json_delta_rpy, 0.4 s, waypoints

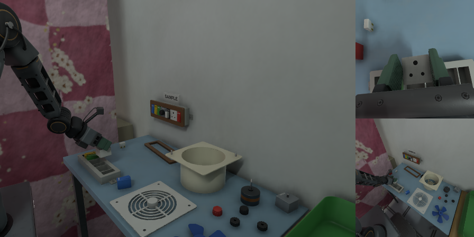R 436 275 900, 76 10 -65, 13 -99 0, 45. Base. Camera 207 -607 1242, 52 81 -27, 84 -55 -1

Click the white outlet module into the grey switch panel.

{"arm": {"position": {"x": -18.8, "y": -58.3, "z": -10.1}, "rotation": {"roll": -0.1, "pitch": 0.1, "yaw": -0.6}, "grip": 0.37}}
